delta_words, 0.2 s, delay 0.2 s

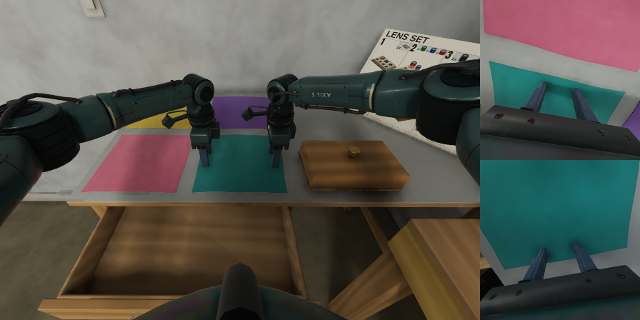R 102 422 468, 0 100 0, 1 0 100, 50. L -100 422 469, -1 100 0, 1 0 100, 50. Base. Head 0 43. Camera 1286, 0 68 73, 100 0 0

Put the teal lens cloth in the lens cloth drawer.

R down 2 close 7 L down 2 close 7 B500500500
